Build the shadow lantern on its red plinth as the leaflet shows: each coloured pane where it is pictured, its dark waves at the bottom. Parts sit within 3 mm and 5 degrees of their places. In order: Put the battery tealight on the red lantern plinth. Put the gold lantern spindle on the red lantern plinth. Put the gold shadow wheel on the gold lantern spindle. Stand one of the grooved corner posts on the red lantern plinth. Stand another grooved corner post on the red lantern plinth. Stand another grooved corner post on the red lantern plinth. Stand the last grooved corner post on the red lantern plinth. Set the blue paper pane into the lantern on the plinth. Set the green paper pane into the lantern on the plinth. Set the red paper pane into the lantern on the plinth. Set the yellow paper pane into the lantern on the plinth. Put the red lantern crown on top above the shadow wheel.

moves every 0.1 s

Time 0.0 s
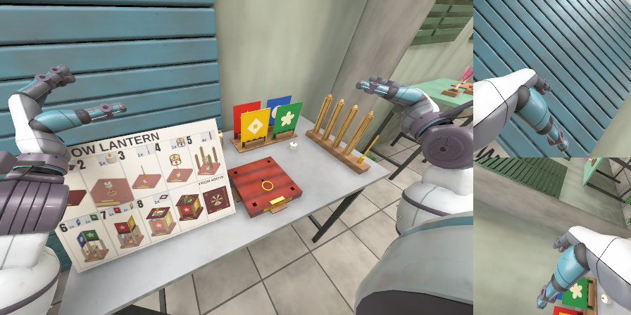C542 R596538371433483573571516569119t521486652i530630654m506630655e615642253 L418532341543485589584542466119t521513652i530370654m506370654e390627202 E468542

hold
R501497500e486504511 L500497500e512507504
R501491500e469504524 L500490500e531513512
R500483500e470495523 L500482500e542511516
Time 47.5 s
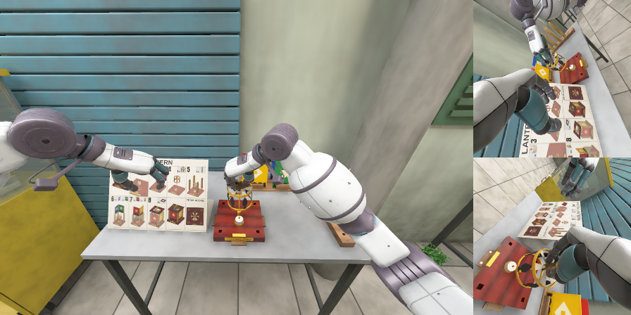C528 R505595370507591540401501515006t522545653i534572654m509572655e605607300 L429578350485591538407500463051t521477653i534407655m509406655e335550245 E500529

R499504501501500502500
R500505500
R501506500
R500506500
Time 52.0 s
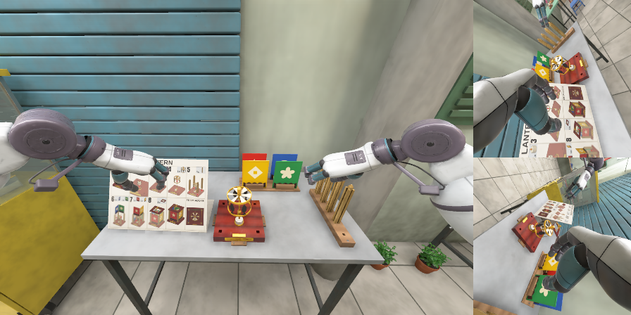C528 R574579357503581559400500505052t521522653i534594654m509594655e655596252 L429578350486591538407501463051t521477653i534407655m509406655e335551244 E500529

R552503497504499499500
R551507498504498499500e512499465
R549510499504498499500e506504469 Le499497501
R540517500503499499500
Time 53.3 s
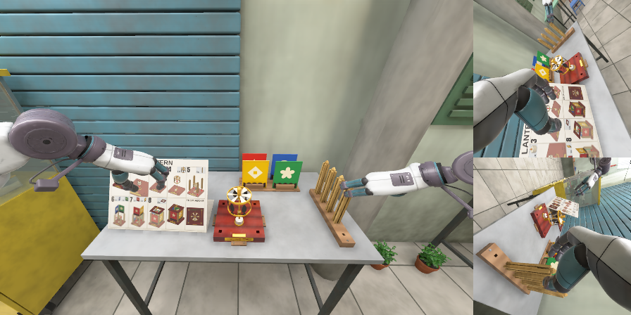C528 R607592357501575567400500502052t521522653i534594654m509594655e659600230 L429579350485591538407500463051t521477653i534407655m509406655e335550245 E500529

R499512507t500506500i500495500m500494500
R499520512
R499524515499499499500t500504500i500495500m500494500
R500521513t500504500i500495500m500494500
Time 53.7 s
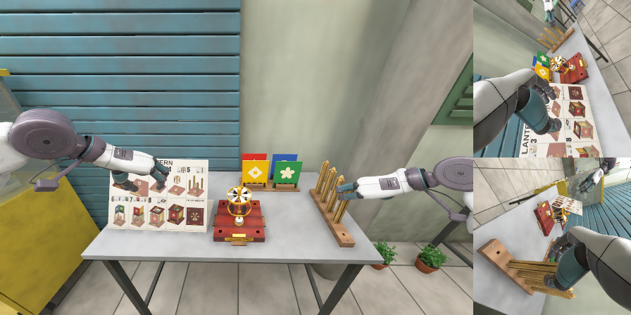C528 R606601362501575566400501501039t522528653i534588654m509587655e658603232 L429579350485591538407500463051t521477653i534407655m509406655e335550245 E500529

R501514509m500494500
R500507504t500504500i500496500m500494500
Rt500504500i500496500m500494500
Rt500504500i500496500m500494500
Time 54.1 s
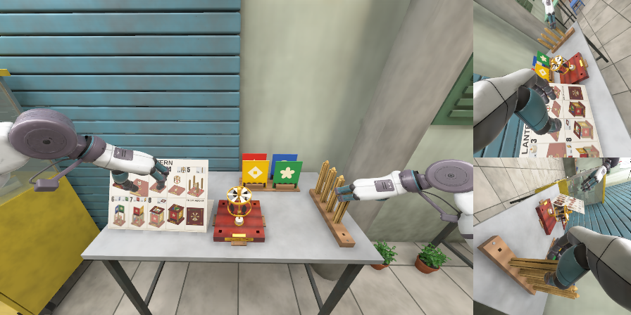C528 R606603364501575566400501501028t522532653i534583654m509579655e657604234 L429579350485591538407500463051t521477653i534407655m509406655e335550245 E500529

Rt500504500i500495500m500494500
Rt500504500i500495500m500494500
Rt500504500i500495500m500494499
Rt499500500i500495500m500499499
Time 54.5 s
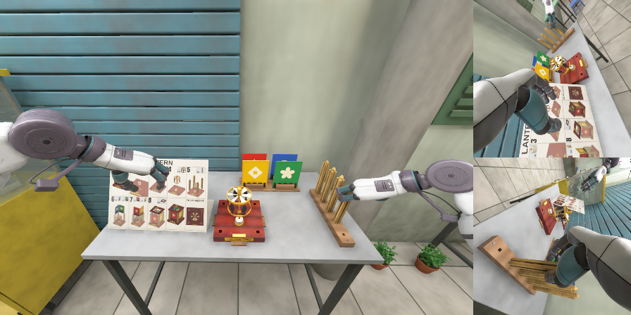C528 R606603364501575566400501501020t522535654i534577655m509574655e657604233 L429579350485591538407500463051t521477653i534407655m509406655e335550244 E500529

Ri500495500
Ri500495500
Rt500503500i499500500m500499500
Rt501509498i499499499m500497499
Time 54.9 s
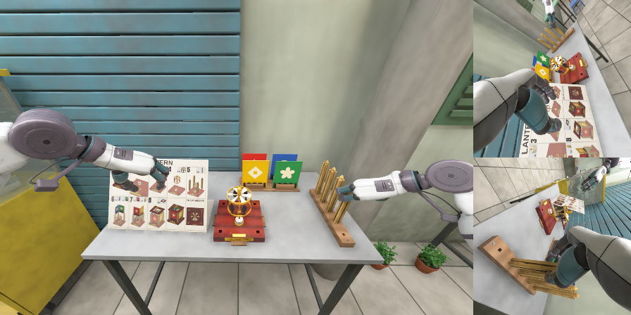C528 R606603364501575566400501501020t521534654i534574655m509574655e657604233 L429579350485591538407500463051t521477653i534407655m509406655e335550244 E500529

Rt501513497i499497498m499495498
Rt501514496i499494498m499494497
Rt501512497m499493497
R500498500
